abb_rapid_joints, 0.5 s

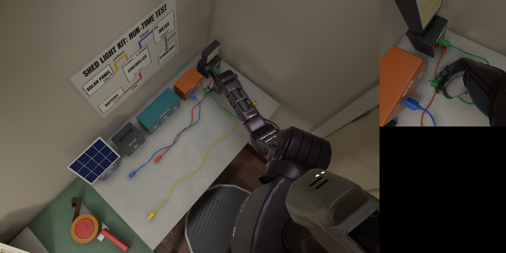R joints 1 19 36 78 12 -71 83, 373 -474 49, 50 32 -80, -27 -82 -50, 9, tips 13 27 104, 20 49 105, 5 49 106, -8 36 47, -18 35 43. Torso joints 880. Base. Camera 227 45 1075, 14 -30 -94, -91 -41 0
MoveAbsJ [1.4,18.8,36.2,77.8,11.5,-70.9,83.2], vmax, fine, tool0;
g_MoveTo 9.3;
Set_thumb [12.6,27.0,104.4];
Set_index [20.2,49.1,104.9];
Set_middle [5.4,48.6,105.6];
Set_ring [-8.4,36.4,46.7];
Set_little [-18.4,35.2,42.9];
Set_torso [880.0];
Set_base [0.0,0.0,0.0];

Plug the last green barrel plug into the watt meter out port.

MoveAbsJ [3.3,19.9,35.6,74.2,11.7,-69.5,82.2], vmax, fine, tool0;
g_MoveTo 0.0;
Set_thumb [13.7,41.3,99.2];
Set_index [19.0,42.9,102.8];
Set_middle [4.8,41.5,102.5];
Set_ring [-8.5,36.2,46.7];
Set_little [-18.1,35.2,42.9];
